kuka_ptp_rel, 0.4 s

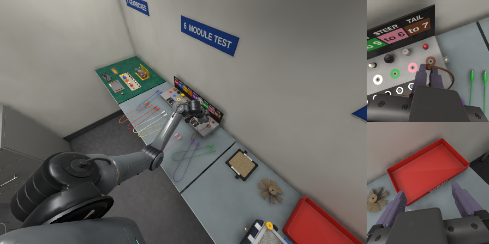R joints -6 -2 20 133 16 -78 -13, 454 -431 226, 68 -30 -67, -41 -91 0, 94. L joints 26 8 20 82 -61 -73 10, 639 334 131, 52 -11 -85, -47 -87 -17, 11. Torso joints 475. Base. Head 50 55. Camera 206 56 798, 37 44 -82, 77 -64 0

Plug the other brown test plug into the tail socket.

L: PTP_REL {A1 1.06, A2 0.27, A3 -3.37, A4 -8.66, A5 12.22, A6 3.40, A7 3.81}
L: GRIP(0.4)
